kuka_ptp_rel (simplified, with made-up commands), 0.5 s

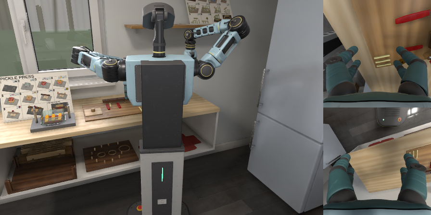R joints -6 136 28 126 -42 76 134, 348 -219 317, 0 0 -100, 0 100 0, 112, tips 19 -66 131, 19 66 131, -19 66 131, -19 -66 131. L joints 106 50 -114 115 -85 74 65, 423 174 131, 0 -3 -100, 100 3 0, 82, tips 19 49 131, 19 -49 131, -19 -49 131, -19 49 131. Torso joints 747. Base. Camera -1078 95 656, 92 -9 -38, -9 -100 1

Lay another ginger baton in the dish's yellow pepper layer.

R: PTP_REL {A1 0.07, A2 0.05, A3 0.08, A4 0.09, A5 0.07, A6 -0.01, A7 0.11}
L: PTP_REL {A1 -7.23, A2 -14.59, A3 -1.59, A4 -11.58, A5 -3.00, A6 -6.59, A7 13.77}
L: GRIP(82.2)
